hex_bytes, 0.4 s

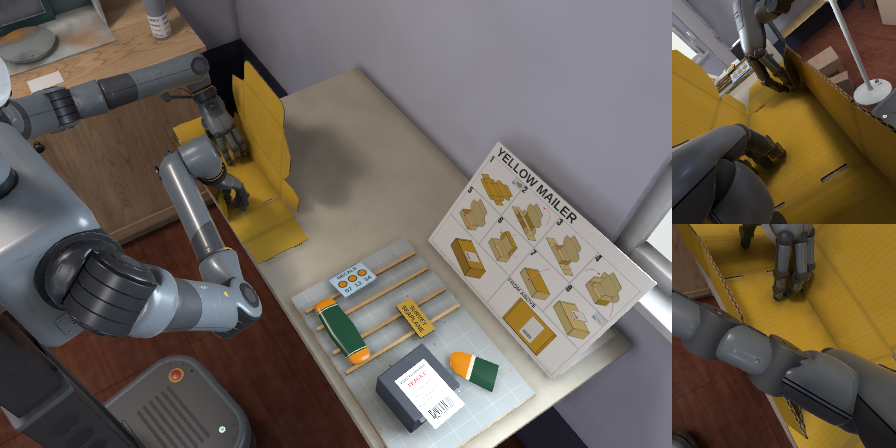R -290 1124 862, -23 91 -34, 50 41 76, 89, tips 123 0 31, 29 104 124, 6 108 124, -18 107 121. L -311 1152 1099, 4 100 0, -62 2 79, 96, tips 18 9 122, 29 -106 123, 6 -107 124, -18 -107 121. Base. Camera 2019, 0 81 59, 100 0 0

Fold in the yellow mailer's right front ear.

82A7F58088008008000EB80080080080D81E7F1800800800800800800800800800800800800205800800800800800800800800800800800800800800800
